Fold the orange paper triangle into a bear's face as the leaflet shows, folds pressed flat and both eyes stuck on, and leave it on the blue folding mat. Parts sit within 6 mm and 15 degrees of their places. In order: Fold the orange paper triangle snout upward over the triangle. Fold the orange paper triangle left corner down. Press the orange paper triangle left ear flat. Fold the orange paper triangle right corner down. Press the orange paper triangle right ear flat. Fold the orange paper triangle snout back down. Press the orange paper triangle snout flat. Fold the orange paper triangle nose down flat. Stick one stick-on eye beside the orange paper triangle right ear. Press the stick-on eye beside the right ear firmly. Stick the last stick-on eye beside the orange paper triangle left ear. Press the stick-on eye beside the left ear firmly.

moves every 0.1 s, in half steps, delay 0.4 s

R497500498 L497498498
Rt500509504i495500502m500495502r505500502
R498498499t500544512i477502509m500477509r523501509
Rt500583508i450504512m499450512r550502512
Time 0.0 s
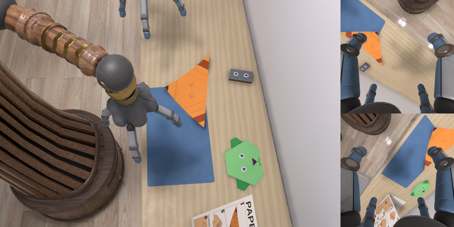C562 R472711358506600507599494492195t500390679i609500679m500609679r391500679e381646413 L478707466507599491401508513195t500610679i610500679m500390679r390500679e383653522

Rt500609488i439505510m499439510r561503510
Rt500593472i443503503m499443503r557503503
Rt500555474i466502499m500466499r534502499
Rt500521486i489501499m500489499r511501499
Rt500506495i498500499m500499499r500500499
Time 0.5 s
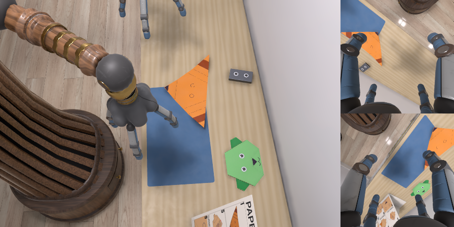C562 R472711359506600507600494492109t500451691i579503689m500579689r421501689e381646413 L478707466507599490401508513195t500610679i610500679m500390679r390500679e383653522

Rt500495503i491498490m500494490r506499490
Rt500485511i491496468m501491469r510497469
Rt500479514i494495449m501497448r504497449
Rt500484510i508497454m501505453r495497453
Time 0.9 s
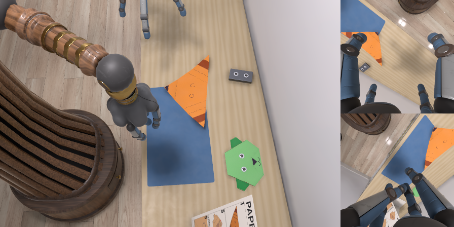C562 R472711359506600507600494492000t500524664i538505691m499538691r462504691e381646413 L478707466507599490401508513195t500610679i610500679m500390679r390500679e383653522

Rt500490505i508498476m500501470r492499475
Rt500494503i507500494m500505494r495500489
Rt500496502i504500496m500503497r497500496
hold
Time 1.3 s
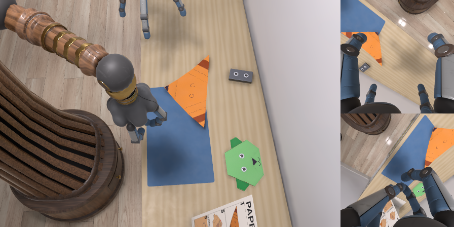C562 R472711359506600507600494492000t500508675i524501650m500528652r474501651e381646413 L478707466507599490401508513195t500610679i610500679m500390679r390500679e383653522

Li503500499r497500499
Rr499500500 Li513500495r487500495
Li523500489r477500489
Li529500483r471500483
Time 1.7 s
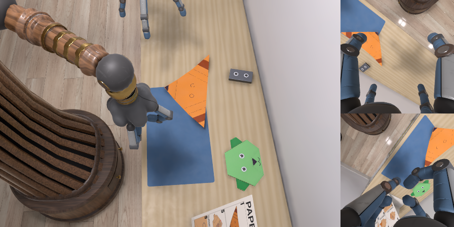C562 R472711359506600507600494492013t500500679i533500634m500533634r467500632e381646413 L478707466507599490401508513195t500610679i610500679m500390679r390500679e383653522

Li523500484r477500484
Li514500489r486500489
Li507500494r493500494
hold
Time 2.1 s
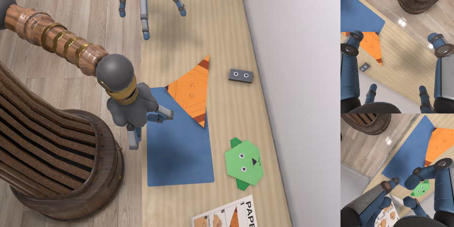C562 R472711359506600507600494492015t500500679i534500632m500534632r466500632e381646413 L478707466507599490401508513195t500610679i626500672m500390679r374500672e383653522

Lt500499500m500501500
R504502500501496498500 L496502484501506498500t500494500m500506500
R516506508504488498500 L493508461502514497500t500489500m500512500
R526510516508482495500 L491510453503532490500t500489500m500512500
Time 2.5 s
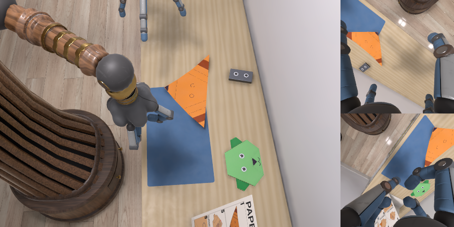C562 R472711359506600507600494492015t500500679i534500632m500534632r466500632e381646413 L478707466507599490401508513195t500610679i645500658m500390679r355500658e383653522

R533514518509480494500 L494508456507552485500t500491500m500511500
R539516521508476491500 L494506464508562484500t500494500m500511500
R544518527509470489500 L491506464509568482500t500495500m500511500
R550518530512468488500 L491508464511570481500t500495500m500511500e529462541
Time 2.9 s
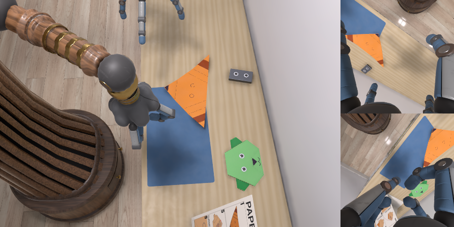C562 R474712360507599509600493498015t500500679i534500632m500534632r466500632e383647411 L477708461508599491403510522182t500601679i646500658m500399679r354500658e384653521

R550520530512468488500 L491508464511570481500t500493500m500511500
R551520531511468486500 L492506463513570482500t500492500m500511500
R552520529509468485500e531500479 L492506463516568482500t500492500m500512500
R551520528509468485500e535498481 L490508463519568481500t500492500m500512500
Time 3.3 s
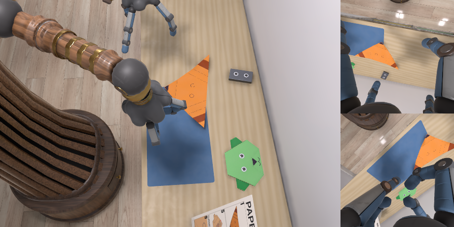C562 R484716366510598517597487518015t500500679i534500632m500534632r466500632e388648406 L477710453517598492427518566160t500592679i646500658m500413679r354500658e389646529

R551520531510470483500e534498479 L491508464520568482500t500492500m500512500
R551518531511470481500e533498476 L491508464520566482500t500492500m500512500
R551518531510470480500e536496475 L491506464522566483500t500492500m500512500
R551520531508470479500e536494475 L492506463525566482500t500492500m500512500
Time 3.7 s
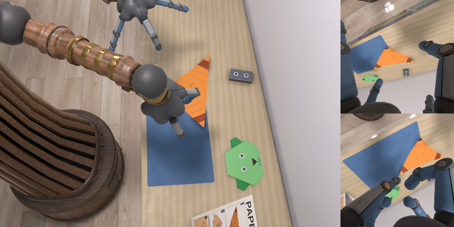C562 R496720374513595527588476540015t500500679i534500632m500534632r466500632e395649401 L476712445527596492475515596138t500583679i646500658m500426679r354500658e398637536

R551520531508470479500e539492475 L492508463527564483500t500490500m500512500
R541518537509470477500 L492508463528564482500t500489500m500513500
R526516549509468477500 L493508465529564483500t500488500m500513500
R512514554507470476500 L494510468531564484500t500488500m500513500
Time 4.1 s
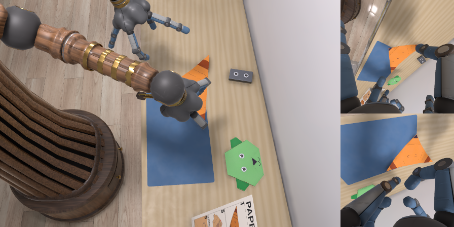C562 R509725382517591538573463558015t500500679i534500632m500534632r466500632e402648396 L475714437536593492528497596114t500573679i646500658m500440679r354500658e412626536

R500510554506476478500 L498514473534562483500t500487500m500513500
R492508551506482483500e488506504 L504518482534560483500t500487500m500513500
R491506549506486487500e493502508 L508524491533556485500t500487500m500513500
R493506542503490490500e497500505 L512524496530550485500t500487499m500513499
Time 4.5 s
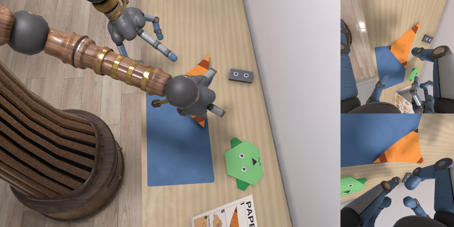C562 R517729392520586548550449570015t500500679i534500632m500534632r466500632e405648392 L474717429544589492569471567085t500560679i646500658m500455679r354500658e428616529

R495506535 L512522496527542486500t500487499m500507499
R495504527501498498500 L511522497522534490500t500487500m500506500
R494502522 L512524496518524494500t500489500m500504500e515498472
R495502516 L509518496512514496500t500489500m500503500e501510487
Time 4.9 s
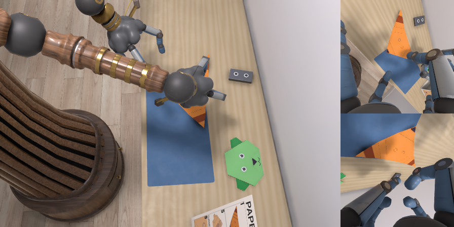C562 R516732404523582553534442574015t500500679i534500632m500534632r466500632e402650393 L476721426553585493584450520054t500543679i646500658m500470680r354500658e442607519

Lt500496498i499500501m500508497r501500501
L498500499t500489494i494500505m500519490r506500505
Lt500499500i501500500m500501500r499500500
Lt500494498i498500502m500507496r502500502
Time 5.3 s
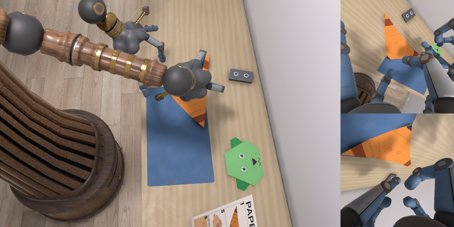C562 R516733410523581554532441575015t500500679i534500632m500534632r466500632e401649394 L480727425557582493582443491031t500528679i646500658m500477679r354500658e445606512

Lt500490496i493500505m500511493r507500505
R497498498 Lt500503502i502500498m500493503r498500498
R495496497 L495498497t500505504m500488506
hold
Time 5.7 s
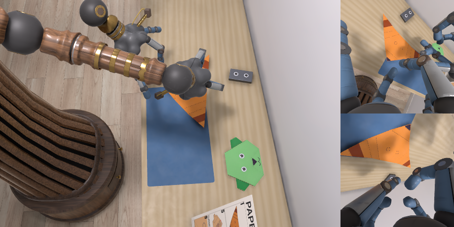C562 R516733410523581554532441575015t500500679i534500632m500534632r466500632e401649394 L480727426557582493581443490014t500520676i643500660m500487675r357500660e445606512

hold
L498498496
hold
hold
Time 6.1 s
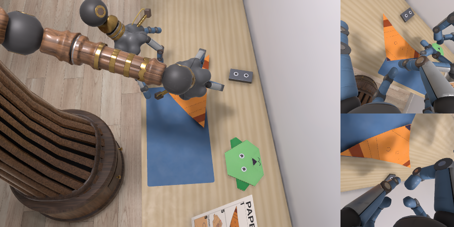C562 R516733410523581554532441574015t500500679i534500632m500534632r466500632e400650394 L479727425557582493581443490019t500521678i644500659m500482677r356500659e445607512

R497508498e507508500 L498508499e502508501
R497522498e507522500 L498522499e502522501
R498536496e508534498 L498536499e500536500
R499546497e509538496 L498546499e499544497
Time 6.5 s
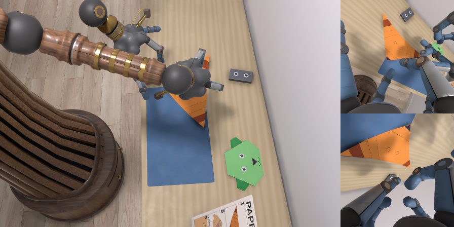C562 R516733410523581554532441574015t500500679i534500632m500534632r466500632e400650394 L479727425557582493581443490024t500522679i646500657m500479679r354500657e445607512

R498548499e509540496 L498550499e499546497
R498544499e507538497 L498544496e499544497
R497538498e505538499 L498538496e501538498
R497536498e507538500 L497536498e503538499
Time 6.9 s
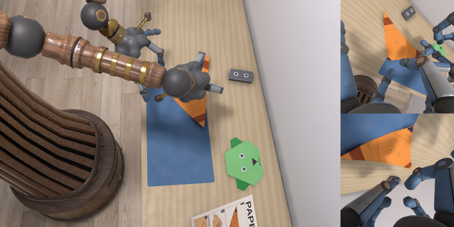C562 R515739410523581554532441575015t500500679i534500632m500534632r466500632e401657394 L479734425557582493581443490024t500522679i646500657m500479679r354500657e445614512

R498538499e507538500 L497538498e502540501
R498540499e508538498 L498540499e500540500
R498536499e507538500 L498538499e502538501
R498526496e505538503 L498528499e503532502
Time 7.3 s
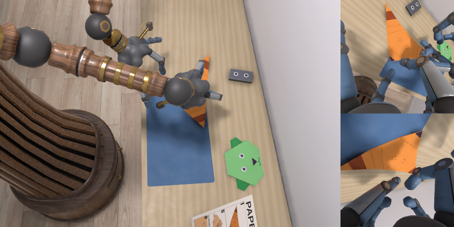C562 R515750410523581554532441574015t500500679i534500632m500534632r466500632e400666394 L480744425557582493581443490024t500522679i646500657m500479679r354500657e445624512

R497512498
hold
hold
hold
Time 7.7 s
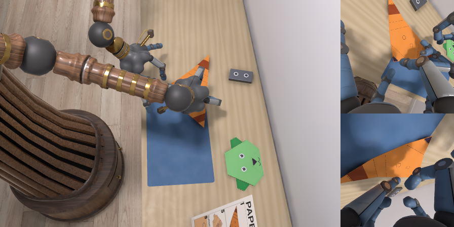C562 R515758410523581554532441575015t500500679i534500632m500534632r466500632e400676395 L479753425557582493581443490024t500522679i646500657m500479679r354500657e445633512

hold
R501510498 L505514496
R501522498501500498500 L509528496500502500500
R501524498 L511530497
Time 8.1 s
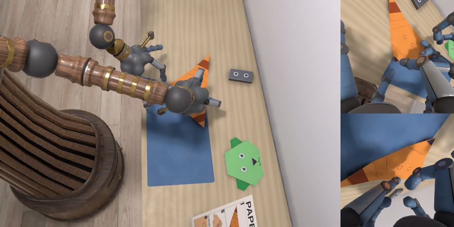C562 R515759410523581554532441574015t500500679i534500632m500534632r466500632e400676395 L479753425557582493581443490024t500522679i646500657m500479679r354500657e445633512

R498520499 L511524497
R497512498 L509518496e492518498
R497506498 L508512498e485522505
R497502498 L510506499e484520507
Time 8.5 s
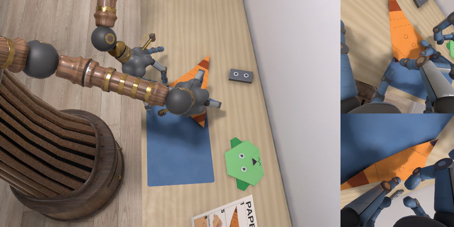C562 R516763410523581554531441574015t500500679i534500632m500534632r466500632e401676393 L481758425557582493581443489024t500522679i646500657m500479679r354500657e445635511

L514502497e488514504
R498500499 L512500496e495508501
R498500499 L511496497e501500498
Rt500498501 L511492497e507494497
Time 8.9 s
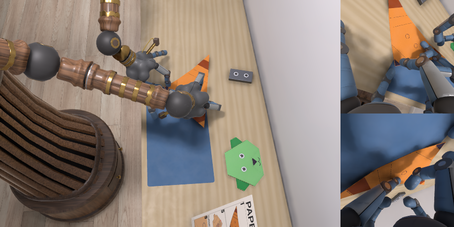C562 R516765410523581554531441574014t500501679i534500632m500534632r466500632e402676392 L484761425557582493581443489024t500522679i646500657m500479679r354500657e442639511

L511492497
Rt500497501 L511496497
L512498496t500497500m500503500
Rt500497501 L512502496t500495500m500505500
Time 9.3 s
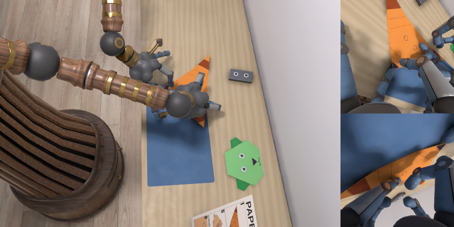C562 R516765410523581554531441574013t500501678i534500632m500534632r466500632e402677392 L487761424557582493581443489024t500522679i646500657m500478679r354500657e442640511

L509504496t500495500m500505500
L507506497t500495500m500506500
L504506498t500499499m500503498
L501504498t500494497i496500503m500510495r504500503
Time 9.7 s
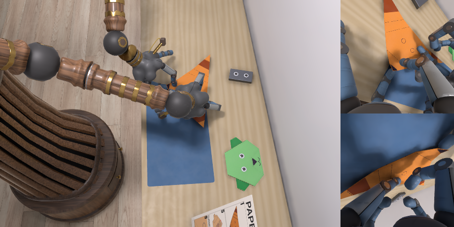C562 R516765410523581554531441574014t500501678i534500632m500534632r466500632e402677392 L490761424557582493581443489022t500520679i646500657m500479679r354500657e443639510

L501502498t500492496i493500506m500512493r507500506
L501502498t500489495i492500506m500515492r508500506
Lt500492496i492500506m500512493r508500506
L498500499i492500506r508500506
